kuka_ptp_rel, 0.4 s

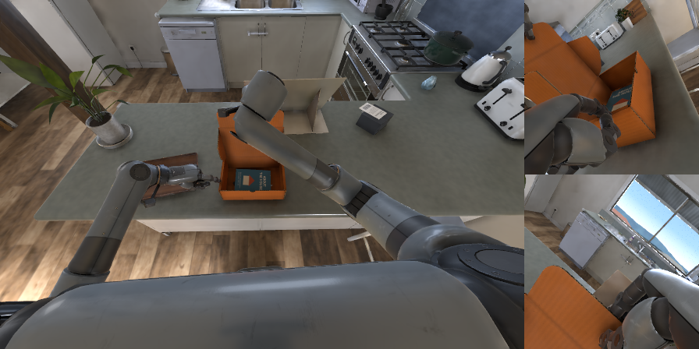R joints 38 18 -41 115 1 -93 50, 580 -1 287, 26 2 -97, 96 9 26, 0, tips 17 38 123, 24 53 125, 6 52 124, -13 49 121. L joints -7 36 -5 118 75 -70 -52, 452 199 72, 9 -23 -97, -36 90 -25, 0, tips 35 -77 94, 30 -111 120, 6 -40 65, -13 -38 60. Torso joints 809. Base. Head -4 57. Camera 119 -6 651, 54 -3 -84, -7 -100 0

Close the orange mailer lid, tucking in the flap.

R: PTP_REL {A1 0.24, A2 -0.19, A3 -0.05, A4 -0.24, A5 -0.01, A6 -0.07, A7 0.05}
R: GRIP(0.3)
L: SET_index({index_x 0.0, index_y 1.1, index_z 0.0})
